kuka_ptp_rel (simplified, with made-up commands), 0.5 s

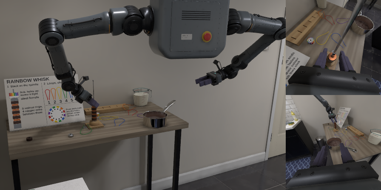R joints 53 88 -103 115 -10 47 -152, 288 -250 246, 7 96 -29, 100 -5 7, 43. L joints 26 84 -73 100 -18 26 -143, 365 372 136, 29 -67 -68, -92 -40 0, 40. Torso joints 561. Base. Camera -1195 585 617, 92 -30 -26, -30 -95 2

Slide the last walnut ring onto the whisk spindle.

R: PTP_REL {A1 -0.04, A2 -0.03, A3 -0.04, A4 0.04, A5 0.07, A6 -0.05, A7 0.00}
L: PTP_REL {A1 -1.93, A2 3.42, A3 -0.68, A4 -1.71, A5 2.79, A6 4.49, A7 -0.21}
